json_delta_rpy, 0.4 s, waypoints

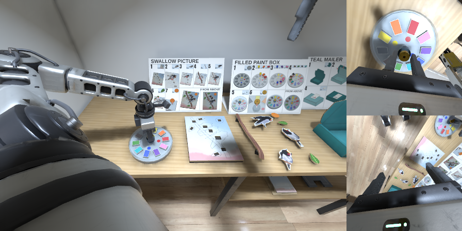R 402 30 475, 0 0 -100, 0 100 0, 110. L 303 395 71, 0 0 -100, -51 -86 0, 35. Base. Head 44 41. Camera 101 59 512, 54 52 -66, 70 -72 0

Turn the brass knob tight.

{"right": {"position": {"x": 0.2, "y": -0.2, "z": -0.1}}, "left": {"position": {"x": -0.2, "y": 0.0, "z": -0.2}, "rotation": {"roll": 0.0, "pitch": 0.0, "yaw": 53.4}}, "base": {"forward": 0.0, "left": -0.1, "turn_left": 0.0}, "head": {"pan": -0.1, "tilt": 0.0}}
